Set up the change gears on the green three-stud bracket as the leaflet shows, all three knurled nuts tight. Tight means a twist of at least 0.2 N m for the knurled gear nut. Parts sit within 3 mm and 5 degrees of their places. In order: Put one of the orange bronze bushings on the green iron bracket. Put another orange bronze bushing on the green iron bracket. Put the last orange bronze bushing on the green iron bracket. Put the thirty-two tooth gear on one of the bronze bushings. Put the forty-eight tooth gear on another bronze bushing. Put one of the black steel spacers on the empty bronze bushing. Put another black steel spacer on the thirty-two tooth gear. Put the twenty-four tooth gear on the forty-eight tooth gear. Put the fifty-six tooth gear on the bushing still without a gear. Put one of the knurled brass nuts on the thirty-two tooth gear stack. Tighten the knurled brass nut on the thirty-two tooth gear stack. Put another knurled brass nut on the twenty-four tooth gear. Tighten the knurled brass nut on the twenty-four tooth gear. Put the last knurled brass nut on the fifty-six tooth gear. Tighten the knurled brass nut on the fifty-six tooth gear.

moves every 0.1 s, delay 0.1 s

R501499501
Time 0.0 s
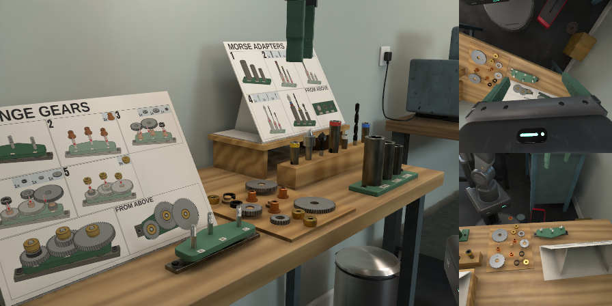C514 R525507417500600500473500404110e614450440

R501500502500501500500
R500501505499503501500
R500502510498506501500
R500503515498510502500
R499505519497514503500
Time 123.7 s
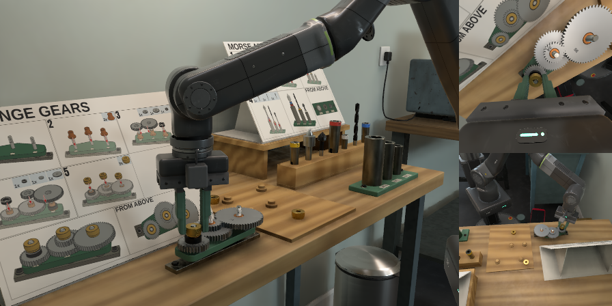C514 R486579436500600500599500516027e566474436

R500500500500555500500
R500500500500554500500
R500500500500554500500
R499500500500554500500
R499500500500554500500
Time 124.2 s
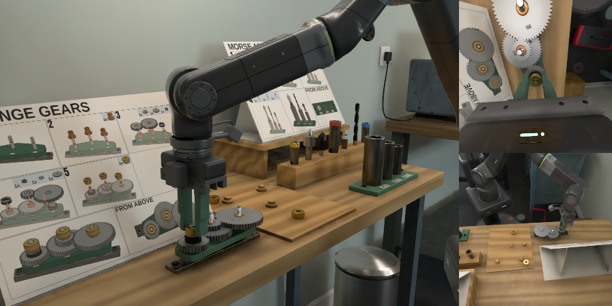C514 R486579436501600500564500423027e566475436

R499500500500555501500
R499500500500555501500
R499500501500554501500
R499500501501554501500
R499500501501554501500
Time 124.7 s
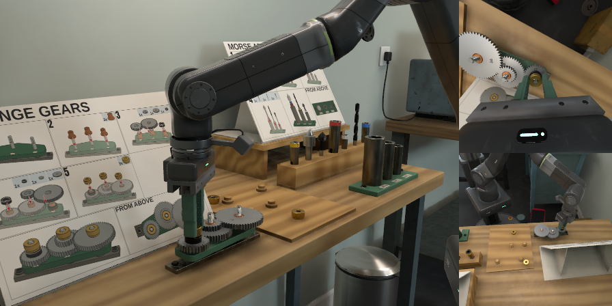C514 R486579436501600500466500406027e566475436

R499500501500554501500
R499500501500555501500
R500500502500555500500
R500500502500554500500
R500500502501554500500
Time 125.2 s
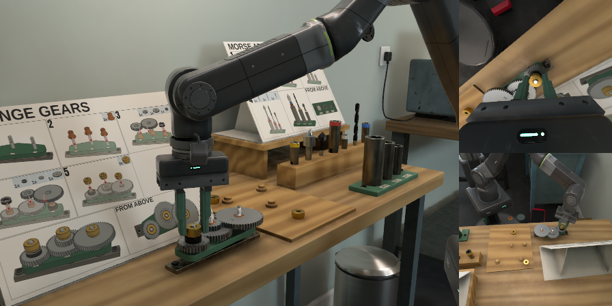C514 R486579436501600499402501482027e566475436

R500500502501554500500
R500500502501554500500
R500500502501555500500
R501499502501551500510
R501499501500531501506
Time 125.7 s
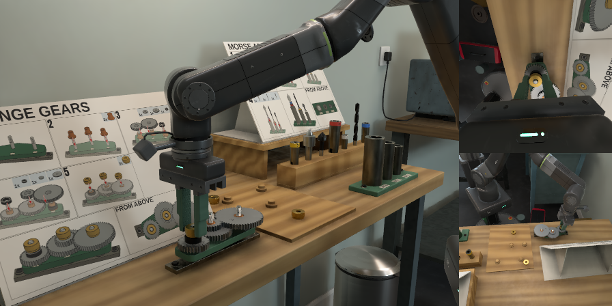C514 R485579436501600500435501576027e566475436

R501499501500511501500
hold
hold
R501499501
hold
hold
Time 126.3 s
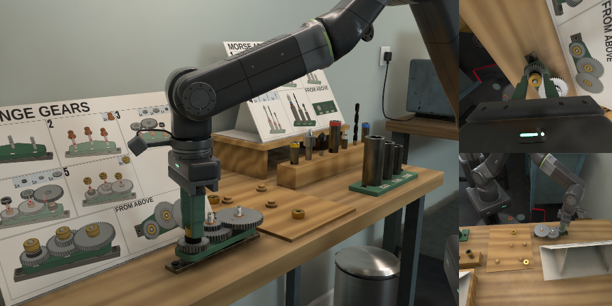C514 R485579436500600500459500591033e566475436

R501499500500477500500
R501499500500453500500
R501499500500446500500
R501499501500446500500
R501499501500446500500
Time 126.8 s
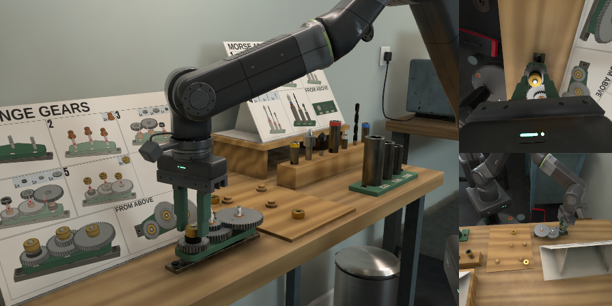C514 R485579436500600500412500547033e566475436

R501500501500446500500
R501500500499446500500
R501499500499445500500
R501498501500445500500
R502499501500446500500
